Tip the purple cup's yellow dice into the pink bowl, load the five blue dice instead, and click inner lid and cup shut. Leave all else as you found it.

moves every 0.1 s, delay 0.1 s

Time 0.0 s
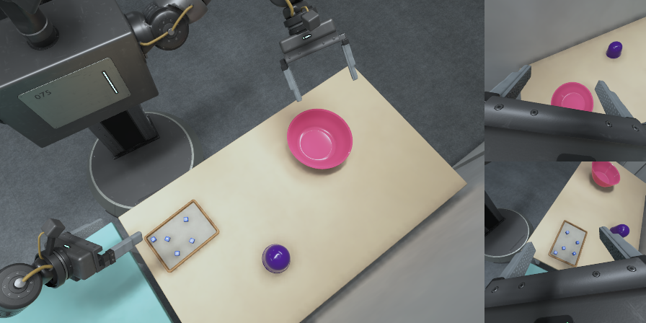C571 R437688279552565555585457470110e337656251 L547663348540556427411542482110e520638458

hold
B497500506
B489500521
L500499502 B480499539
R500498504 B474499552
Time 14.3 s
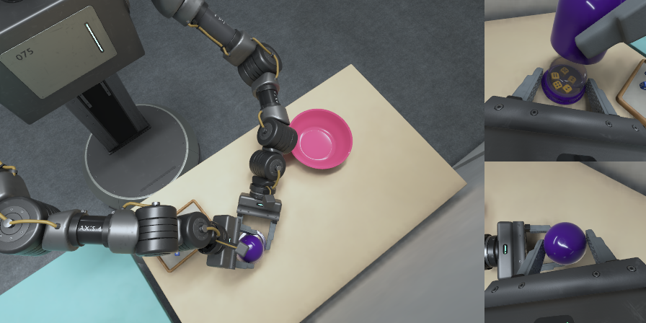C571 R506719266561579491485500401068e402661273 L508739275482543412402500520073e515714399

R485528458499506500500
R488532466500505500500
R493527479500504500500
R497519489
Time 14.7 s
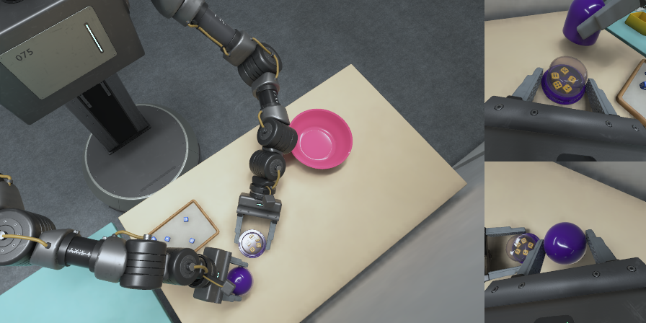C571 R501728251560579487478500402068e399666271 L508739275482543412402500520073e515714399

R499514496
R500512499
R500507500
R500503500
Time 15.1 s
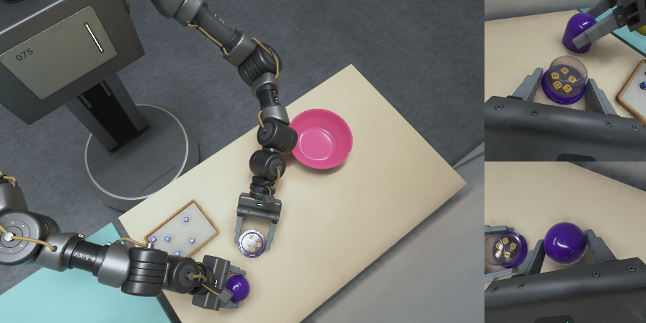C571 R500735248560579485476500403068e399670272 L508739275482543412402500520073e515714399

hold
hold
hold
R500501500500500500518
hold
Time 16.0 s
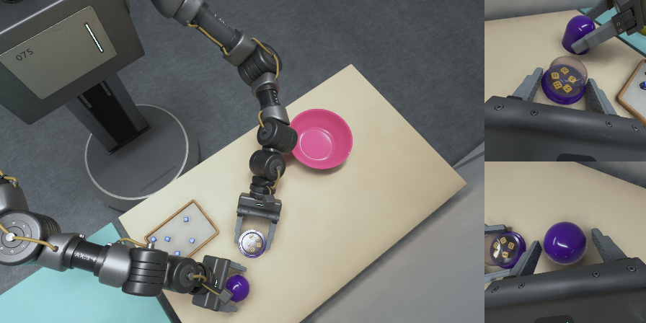C571 R500736248560579485476500403086e399670272 L508739275482543412402500520073e515714399

R497485500
R496472501500499500500
R497461504500498500486
R499461515500496500500
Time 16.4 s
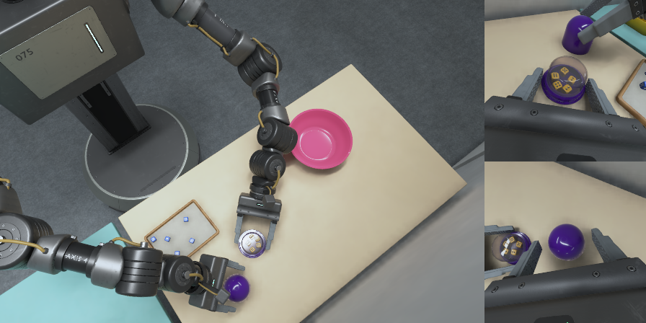C571 R499727249560579486477500403086e397667270 L508739275482543412402500520073e515714399

R503470528500495500500
R507487541500495501500
R508502547500495501500
R508517547501495500500
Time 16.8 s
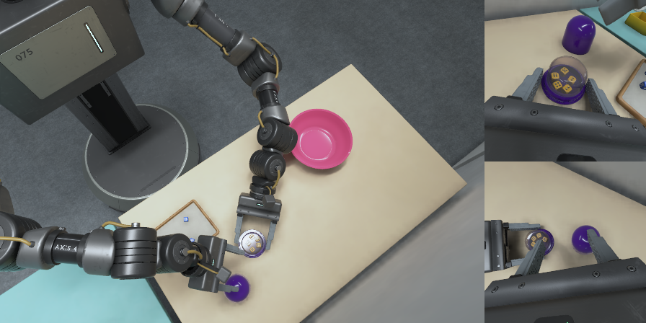C571 R500718261561579489483499401072e396660269 L508739275482543412402500520073e515714399

R507523541501495500500
R505522530500496500500
R503515520500497500500
R501508508
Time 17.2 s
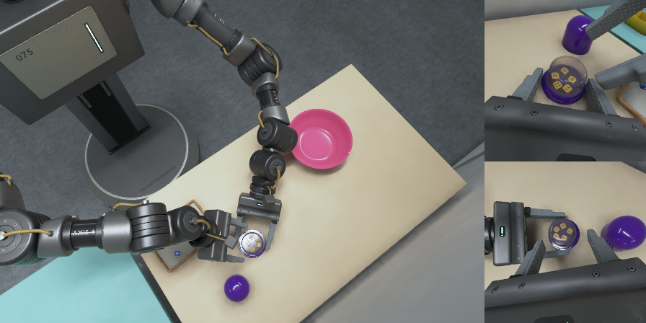C571 R503726276561579493489500401072e399665272 L508739275482543412402500520073e515714399

hold
R500500500
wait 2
R508504499500500500494
R515508498
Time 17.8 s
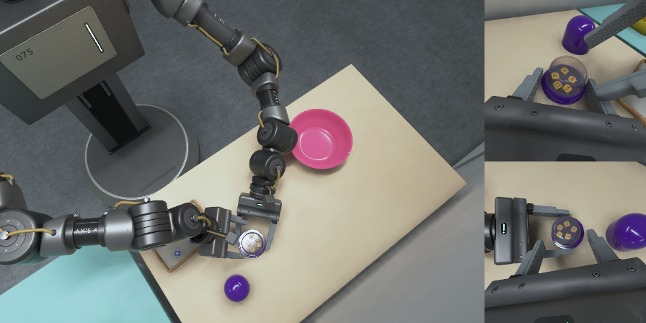C571 R503727278561579494490500401072e400666273 L508739275482543412402500520073e515714399

R518513498
R515514498
R510514498
R506512499
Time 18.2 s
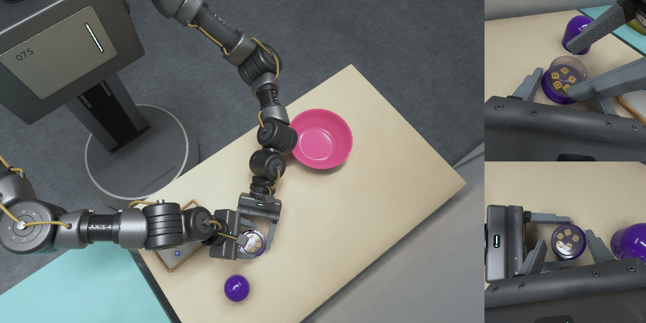C571 R509731277561579494490500400066e405668277 L508739275482543412402500520073e515714399

R502507499
hold
R500501500
R500501500500500500460
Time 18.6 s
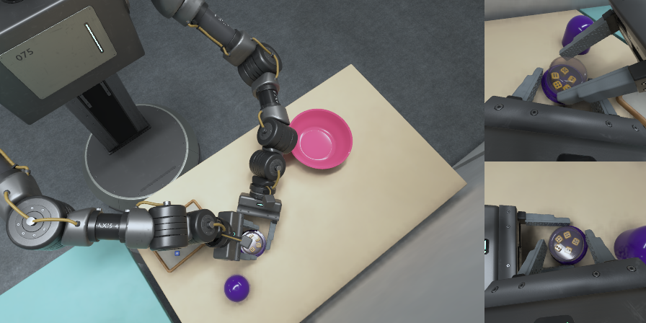C571 R510734277561579494490500400066e407670279 L508739275482543412402500520073e515714399

R500500500500500500460
R500500500500500500460
hold
R501500500500500500490
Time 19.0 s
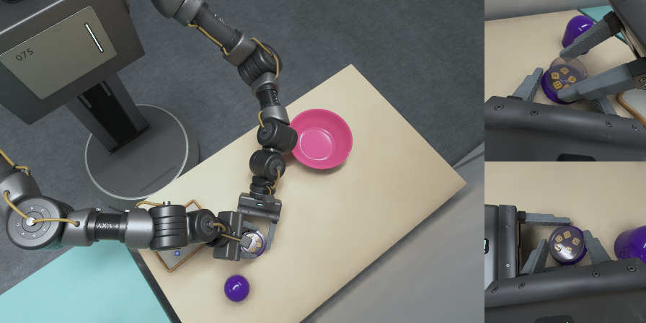C571 R510734277561579494490500400058e407670278 L508739275482543412402500520073e515714399

R501500500500500500490
R500500500500500500490
R500496500
R500491500
R501483500
R497478498
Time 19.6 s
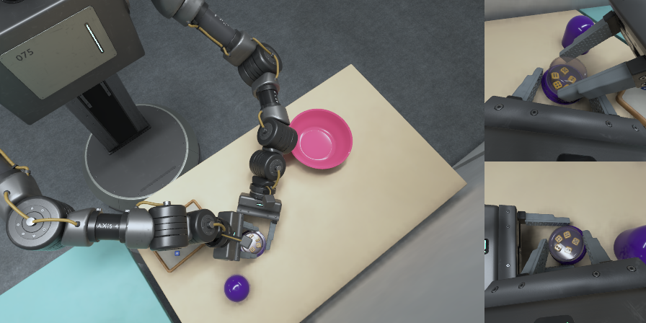C571 R510733277561579494490500401058e407670278 L508739275482543412402500520073e515714399

R486475490
R473474481 L500502501
R461480472 L500496501
R455491468 L501488502
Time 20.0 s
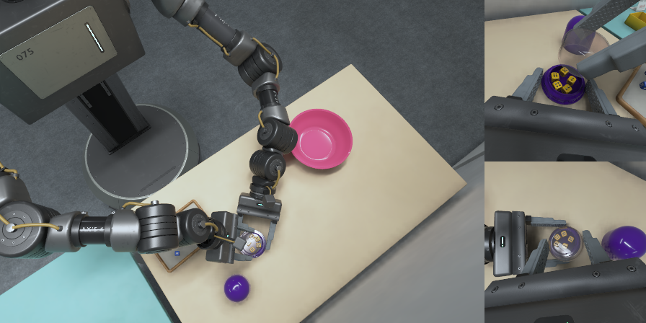C571 R505723273561579493490500401058e401664273 L508739275482543412402500520073e515714399

R454506467 L504478505500499500500
R455518469 L508474511500497500500
R459527472 L514473522500495500500
R466529477 L520473531500493500500
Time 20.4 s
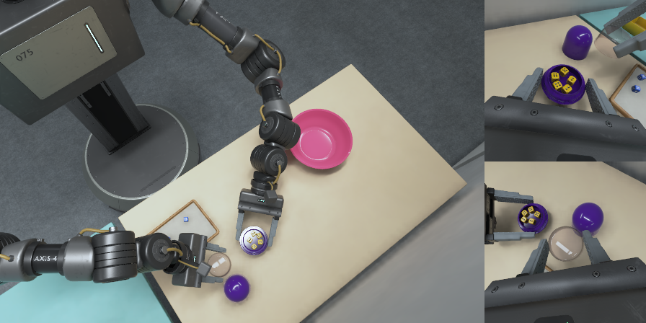C571 R487724261561579494490500401058e383665261 L510732278484544412402500518073e518711400

R477526485 L524476537500491500500
R488519492 L525480539500491500500
R495515497 L526486540500491501500e508495539
R498512499 L528491541500491501500e505496541
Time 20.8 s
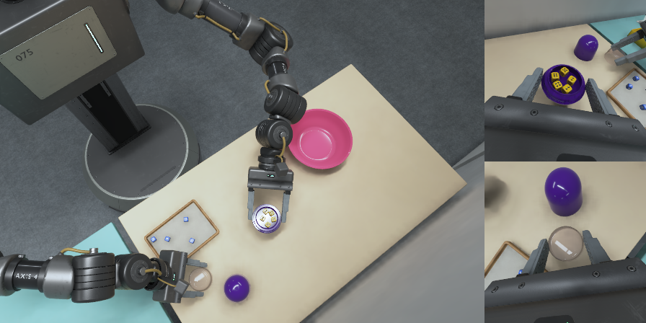C571 R477734254561579494490500400058e373671257 L519722291494544410400500507073e523708414

R499508500 L528496542500491500500
L528498543500491499500
L527500543500491500500
L527500542500491500500
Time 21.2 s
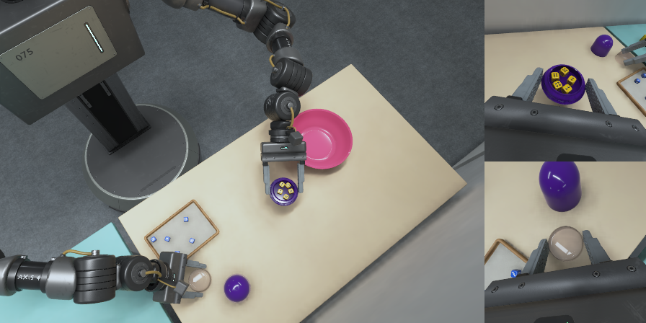C571 R476737254561579494490500400058e372673257 L530719309506544410400500494073e525705431

L527500542500491500500
L528500543500491500500
L528500543500491500500
L528500543500491500500
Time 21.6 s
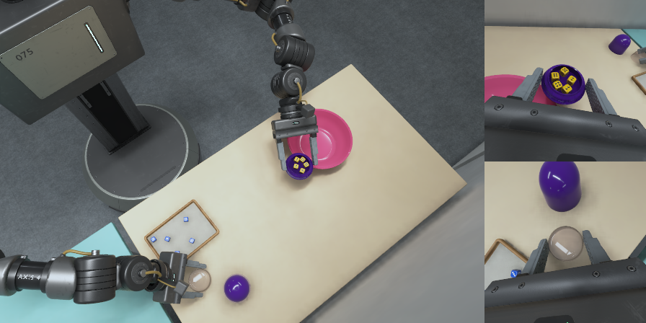C571 R476737253561579494490500400058e372673257 L542720326517544412402500481073e525700449

L527500543500491500500
L526500541500492500500
L520500532500494500500
L514500522500495500500
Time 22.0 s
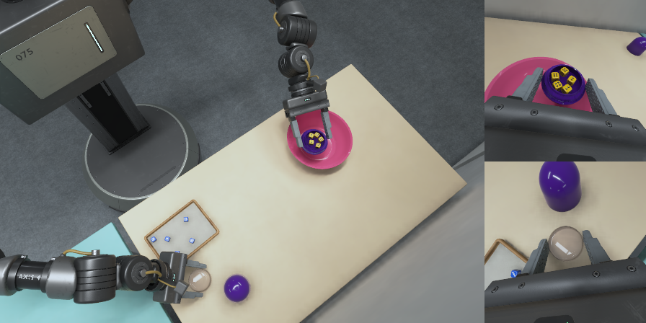C571 R476737254561579494490500400058e372673257 L553720343527544415405500469073e523690465

L507500511
hold
hold
hold
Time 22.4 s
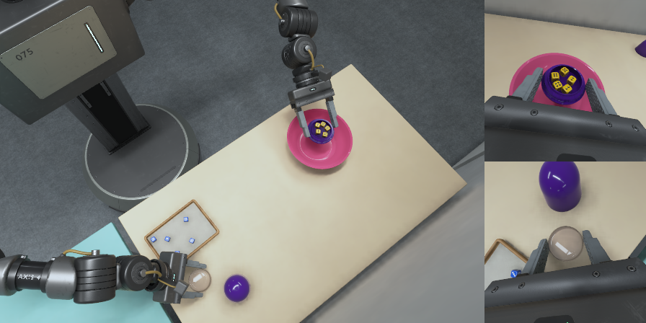C571 R476737254561579494490500401058e372673257 L557720349531544416406499465073e523686470

R500500500500500500517 L500500500497497506500
L500500500493493513500
L501500500487488524500
L501500500483483533500
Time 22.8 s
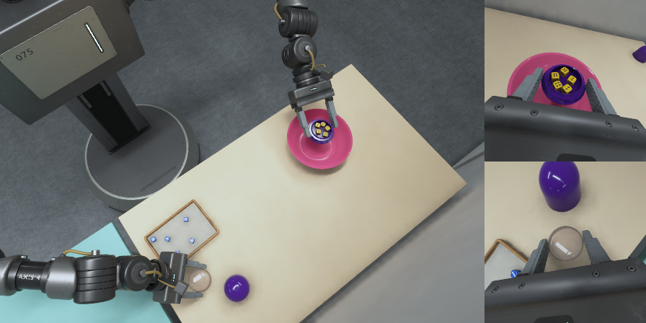C571 R476737253561579494490500401058e372673257 L557720349531543415408490461073e522686470

L501500500481481538500
R499499500 L500499501481481540500
R497493500 L500498501480482540500
R495484502 L501495501480482541500
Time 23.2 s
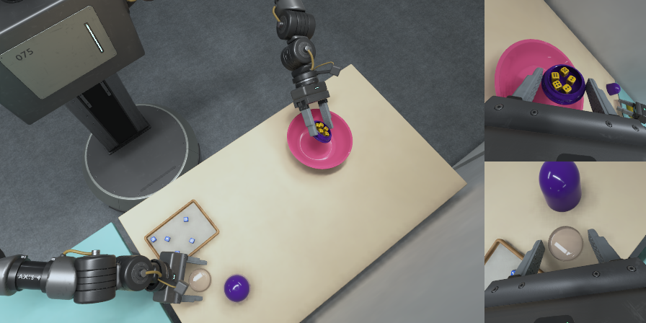C571 R476737254561579494490500400075e372673257 L557720349532538413438439451073e520690471

R491474511500499498500 L500495500480483541500
R487470523500497497500 L500493500480484541500
R483476536500495495500 L499494501480485541500
R481486546500494494460 L499494501479485542500
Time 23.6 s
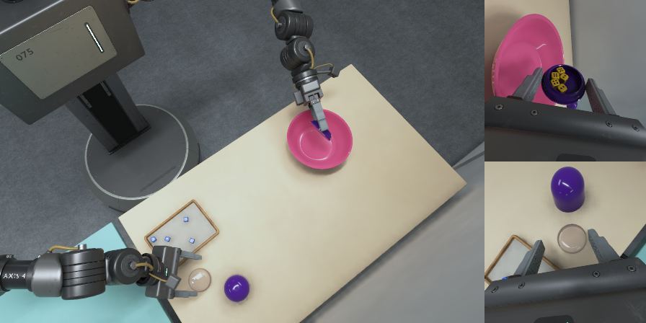C571 R473729258563577495492500400075e368669255 L557718349533532411495407465073e517694472

R480496551500494493460 L499497500479486542500
R480499551500494493460e482508497 L499500500479487542500
R480501550501494494467e484512498 L500503500479488543500
R481503547501494494500e487514500 L500506500479488543500
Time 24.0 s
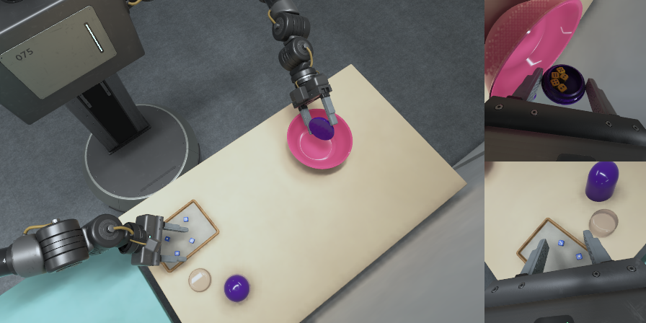C571 R465725277570571499499500400053e359672253 L557716350533526409554416496073e514701472

R486506535500496496500e492516501 L499507499481489543500
R492509521500497497500e495513502 L498508499483490541500
R497506510e498509502 L499506500487492533500
L500504500491495523500
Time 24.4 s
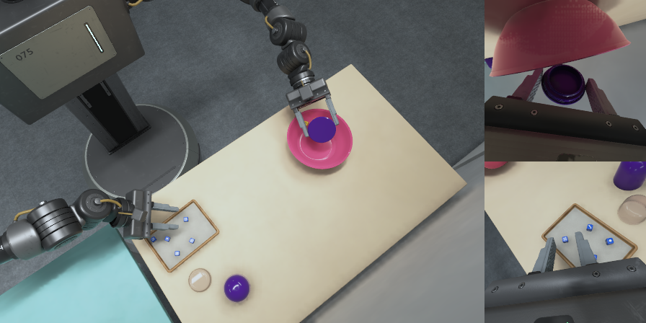C571 R459727292575567504505499400034e355677254 L557719349534521408590464525073e509710471

L499501500496498511500
L500500500498499504500
hold
L500500500
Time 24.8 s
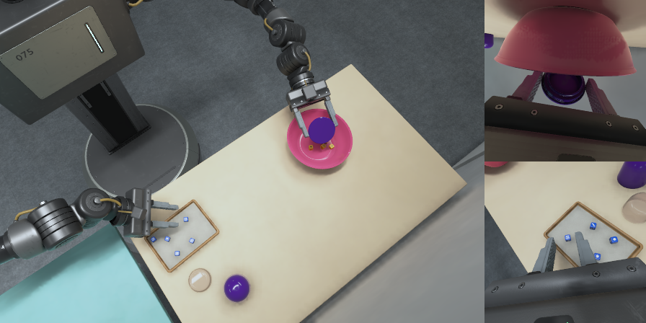C571 R459727293575566504506500400034e355678254 L557720349534521408594486531073e507712470

hold
L500499500501501497500
L500498500504502491500
L500496500507504482500
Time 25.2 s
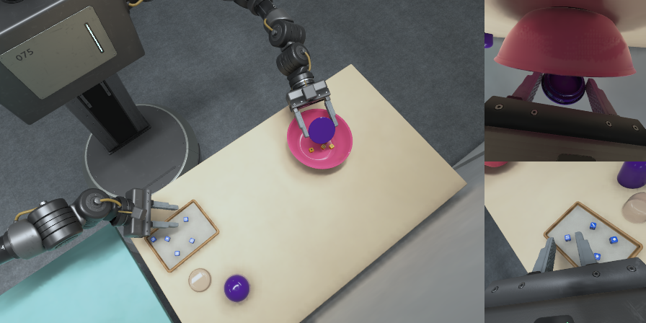C571 R459727293575566504506500400034e355678254 L557720349534521408594485531073e507713470

L500495500512507471500
L500494500516509463500
L501493500518510460500
L501493500519511459500
